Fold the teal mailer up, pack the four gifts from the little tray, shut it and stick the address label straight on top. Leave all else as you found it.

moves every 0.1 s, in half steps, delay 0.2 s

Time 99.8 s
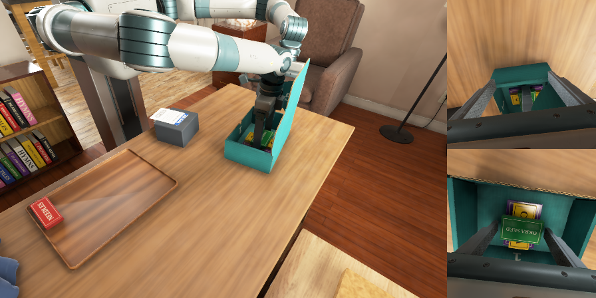C541 R536623404500600499544501590103e465533362 L548611432488596476590500457119e546544533

hold
hold
hold
R498502499
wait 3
R500478498
R495452497e493472498
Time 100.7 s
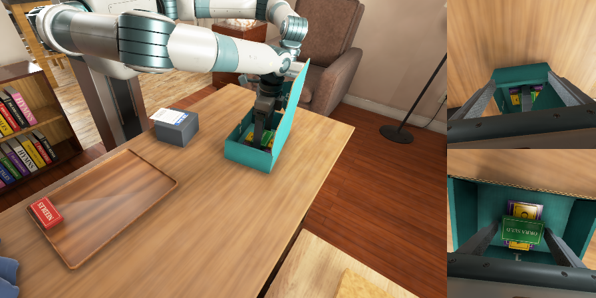C541 R536623404500600499544500590103e465533362 L548611432488596476590500457119e546544533

R474412486500502500500e473442480
R444390472500504500500e449426459
R400406450500506500500e414432426
R362440432502508501500e386452402
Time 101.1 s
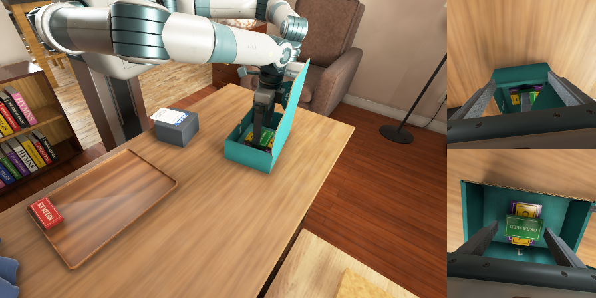C541 R532612402500600499545501589103e461525359 L548611432488596475590500457119e546544533

R339474419500510502500e367472392
R329490413500510502497e356484395
R325498414500510502500e347492403
R325500414500510502497
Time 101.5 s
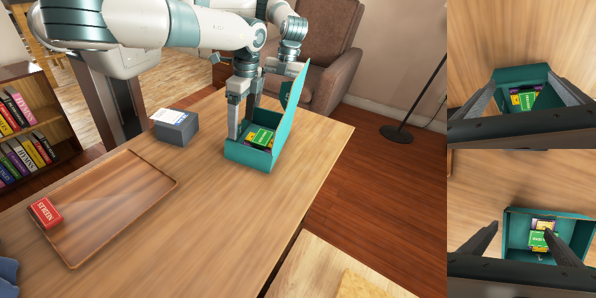C541 R505604388501600499550500587100e440518343 L548611432488596476590500457119e546544533

R325504414501508504500
R327504414501508504497
R327506412501508504500e311530440
R327504412500508502497e300534455
